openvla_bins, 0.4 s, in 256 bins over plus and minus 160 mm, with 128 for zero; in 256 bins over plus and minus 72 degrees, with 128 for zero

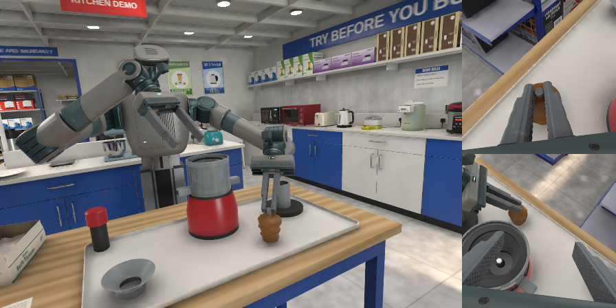R -122 -42 726, 64 74 -20, -50 20 -84, 101. L 105 148 725, -17 80 -58, -96 1 29, 15. Camera 390, -7 -98 -19

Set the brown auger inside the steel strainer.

94 175 84 126 128 125 255 124 66 117 128 121 127 1
